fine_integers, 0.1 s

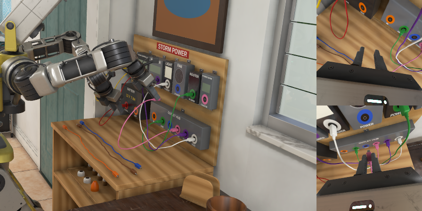R 564 -157 236, 64 0 -77, 0 -100 0, 14. L 472 -4 145, 60 27 -76, 41 -91 0, 30. Base. Camera -316 -1589 665, 51 82 -27, 86 -51 7
56367,-15682,23575,-29526,79,-10704,1377,47186,-411,14485,-27549,-5851,-10259,2988,0,0,0

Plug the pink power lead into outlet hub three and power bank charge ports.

55179,-17195,23875,-29525,79,-10703,0,47189,-403,14489,-27548,-5852,-10260,2988,-2,-3,2
